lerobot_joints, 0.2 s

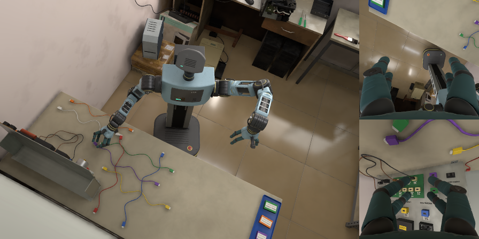R joints -22 19 34 133 2 -74 -56, 386 -541 129, 54 -60 -59, 75 66 1, 33, tips 19 -25 131, 19 25 131, -19 25 131, -19 -25 131. L joints 153 40 -129 74 -50 109 -65, 455 299 460, 0 0 -100, 0 -100 0, 112, tips 19 66 131, 19 -66 131, -19 -66 131, -19 66 131. Torso joints 645. Base. Camera 1012 -143 1730, -46 7 -89, -2 100 8
{"right_j1.pos": -21.8, "right_j2.pos": 18.9, "right_j3.pos": 34.2, "right_j4.pos": 133.0, "right_j5.pos": 1.5, "right_j6.pos": -74.3, "right_j7.pos": -56.4, "right_grip.pos": 30, "right_thumb_x.pos": 18.6, "right_thumb_y.pos": -24.7, "right_thumb_z.pos": 131.0, "right_index_x.pos": 18.6, "right_index_y.pos": 25.0, "right_index_z.pos": 131.2, "right_middle_x.pos": -18.6, "right_middle_y.pos": 24.7, "right_middle_z.pos": 131.2, "right_ring_x.pos": -18.6, "right_ring_y.pos": -25.1, "right_ring_z.pos": 131.0, "left_j1.pos": 152.6, "left_j2.pos": 40.1, "left_j3.pos": -129.4, "left_j4.pos": 74.0, "left_j5.pos": -49.7, "left_j6.pos": 109.4, "left_j7.pos": -65.5, "left_grip.pos": 100, "left_thumb_x.pos": 18.6, "left_thumb_y.pos": 66.1, "left_thumb_z.pos": 131.0, "left_index_x.pos": 18.6, "left_index_y.pos": -66.1, "left_index_z.pos": 131.1, "left_middle_x.pos": -18.6, "left_middle_y.pos": -66.1, "left_middle_z.pos": 131.1, "left_ring_x.pos": -18.6, "left_ring_y.pos": 66.1, "left_ring_z.pos": 131.0, "t1.pos": 644.9, "forward.pos": 0.0, "left.pos": 0.0, "turn_left.pos": 0.0}

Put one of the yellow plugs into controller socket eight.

{"right_j1.pos": -4.4, "right_j2.pos": 17.2, "right_j3.pos": 17.7, "right_j4.pos": 120.9, "right_j5.pos": -22.0, "right_j6.pos": -87.3, "right_j7.pos": -41.7, "right_grip.pos": 30, "right_thumb_x.pos": 18.6, "right_thumb_y.pos": -24.0, "right_thumb_z.pos": 131.1, "right_index_x.pos": 18.6, "right_index_y.pos": 25.6, "right_index_z.pos": 131.5, "right_middle_x.pos": -18.6, "right_middle_y.pos": 25.6, "right_middle_z.pos": 130.9, "right_ring_x.pos": -18.6, "right_ring_y.pos": -25.6, "right_ring_z.pos": 130.9, "left_j1.pos": 152.6, "left_j2.pos": 40.2, "left_j3.pos": -129.4, "left_j4.pos": 74.0, "left_j5.pos": -49.6, "left_j6.pos": 109.4, "left_j7.pos": -65.4, "left_grip.pos": 100, "left_thumb_x.pos": 18.6, "left_thumb_y.pos": 66.1, "left_thumb_z.pos": 131.0, "left_index_x.pos": 18.6, "left_index_y.pos": -66.1, "left_index_z.pos": 131.1, "left_middle_x.pos": -18.6, "left_middle_y.pos": -66.1, "left_middle_z.pos": 131.1, "left_ring_x.pos": -18.6, "left_ring_y.pos": 66.1, "left_ring_z.pos": 131.0, "t1.pos": 644.9, "forward.pos": -0.1, "left.pos": -0.1, "turn_left.pos": 0.0}
